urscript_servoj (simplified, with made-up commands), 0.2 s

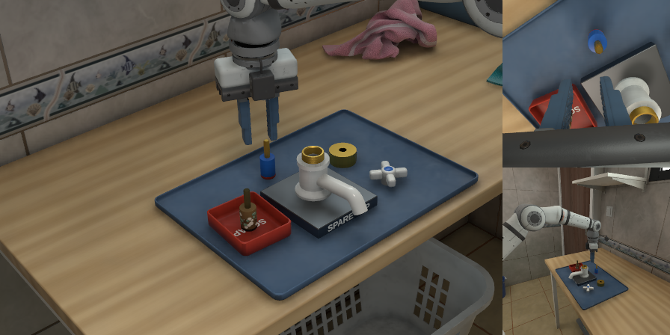R joints 13 45 62 0 73 -143, 719 -148 104, 0 0 -100, -76 -65 0, 28. Torso joints 398. Camera 247 750 698, 40 -74 -54, -89 -45 -6
servoj([0.2218, 0.7919, 1.0851, 0.0038, 1.2683, -2.4974])
rq_move(191)
set_torso([0.398])

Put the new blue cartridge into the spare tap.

servoj([0.2609, 0.8375, 1.0172, -0.0012, 1.2833, -2.5000])
